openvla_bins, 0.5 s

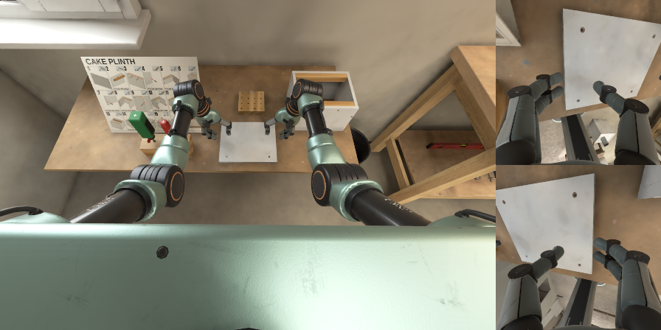R 110 -128 833, -31 41 86, 95 14 27, 43, tips 0 -31 145, 12 30 147, -12 30 147. L -109 -128 836, 31 40 86, 95 -12 -28, 44, tips 0 31 146, 12 -30 147, -12 -30 147. Base. Camera 773, 0 -42 -91

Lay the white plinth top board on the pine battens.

130 130 131 130 129 127 88 128 128 128 128 128 128 128 128 128 128 130 130 127 125 127 89 128 128 128 128 128 128 128 128 128 128 128 128
